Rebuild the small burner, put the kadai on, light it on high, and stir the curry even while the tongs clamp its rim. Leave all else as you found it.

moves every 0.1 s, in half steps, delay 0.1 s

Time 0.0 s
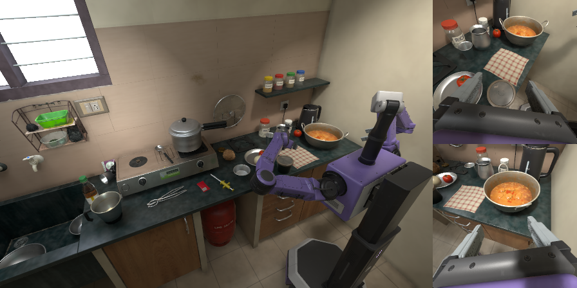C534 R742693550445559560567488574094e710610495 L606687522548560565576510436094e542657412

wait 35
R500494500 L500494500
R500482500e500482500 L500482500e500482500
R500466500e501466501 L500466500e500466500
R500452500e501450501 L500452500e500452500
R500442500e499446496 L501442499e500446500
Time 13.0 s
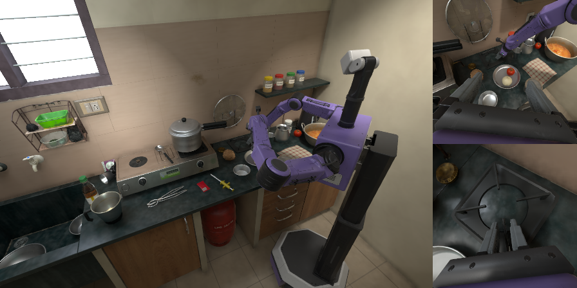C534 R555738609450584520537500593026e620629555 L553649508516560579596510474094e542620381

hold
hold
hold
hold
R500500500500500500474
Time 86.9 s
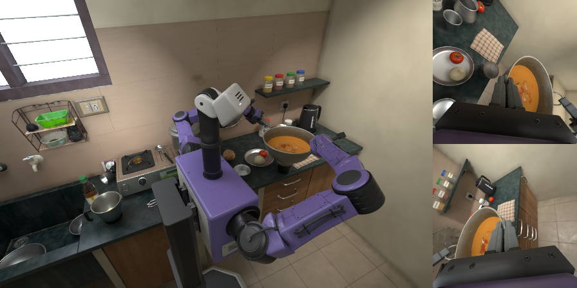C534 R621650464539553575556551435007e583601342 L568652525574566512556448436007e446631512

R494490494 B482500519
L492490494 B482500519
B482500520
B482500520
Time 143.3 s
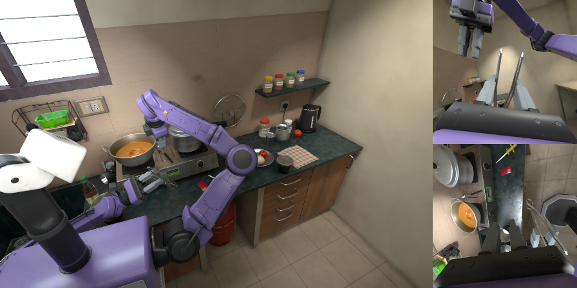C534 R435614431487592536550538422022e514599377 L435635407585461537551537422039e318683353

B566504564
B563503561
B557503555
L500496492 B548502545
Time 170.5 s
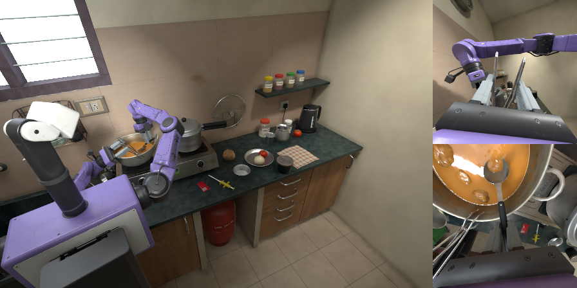C534 R392666513514599491555500583014e445615460 L376645478581461543557537427049e309686376

R471512462500452503500
R454518476501454510500
R441524494504466516500
R435528511504476521500
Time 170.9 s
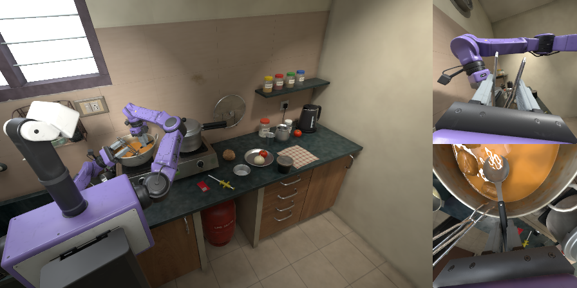C534 R387668507513599496531500595014e447614459 L376645478581461543557538427049e309686376

R438530528505492523500
R445532538507506524500
R459528546507522521500
R473522546507534518500
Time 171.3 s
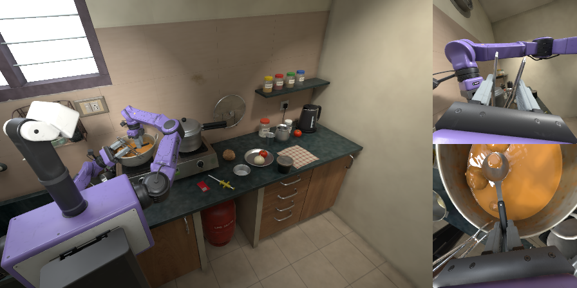C534 R377673512500600500527500596014e444619461 L376645478581461543557537427049e309686376

R491512545506542511500
R504506538503544506500
R511500528500538500500
R513498518500528497500
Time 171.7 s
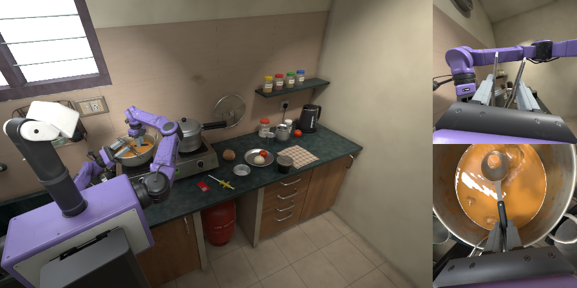C534 R375675519493600503549501587014e442622462 L376645478581461543557537426049e309686376

R508498509500516497500
R506498503
hold
hold
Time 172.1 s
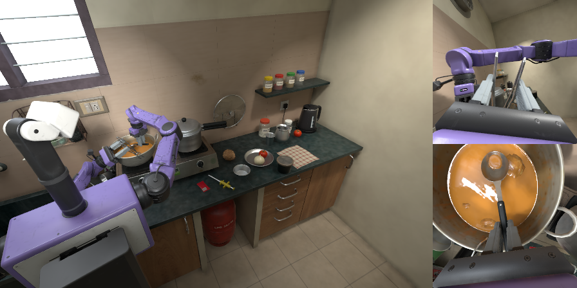C534 R376675521495600504557500582014e441622463 L376645478581461543557537426049e309686376

hold
hold
hold
hold
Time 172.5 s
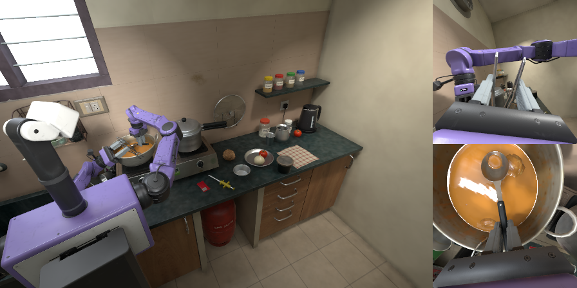C534 R376675521495600504557500582014e442622463 L376645478581461543557537426049e309686376

R506498500497502497500
R511494500494506494500
R527488499490512487500
R542484495487518482500
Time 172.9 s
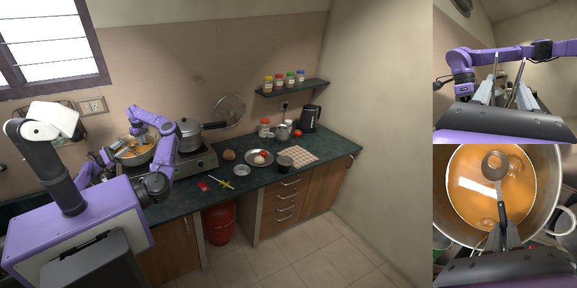C534 R378674521496600502559501581014e441622463 L376645478581461543557537427049e309686376

R558478488485516479500
R564474476482508479500
R561472465482494479500
R551474455485480479500
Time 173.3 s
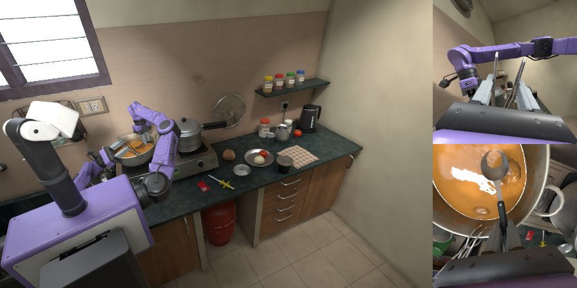C534 R387670519508599493565500576014e440619462 L376645478581460543557537426049e309686376

R531478449489466483500
R512486446492456489500
R488494453496452496500
R468504464500452503500
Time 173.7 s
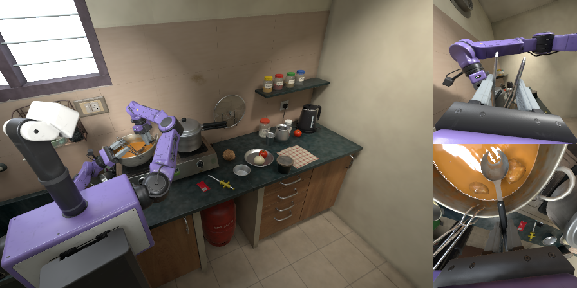C534 R392667510519598490548500588014e443614460 L376645478581461543557537427049e309686376

R449512483504458513500
R439520498507466518500
R436526518507482524500
R438528531508496526500
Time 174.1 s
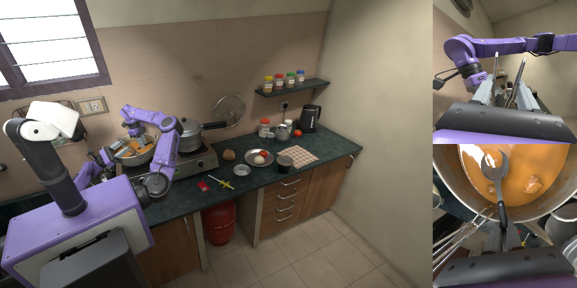C534 R384670508515599496525500597014e444614460 L376645478581461543557537427049e309686376

R449526542508514526500
R463524548508528523500
R483516548506540517500
R501508544504548510500
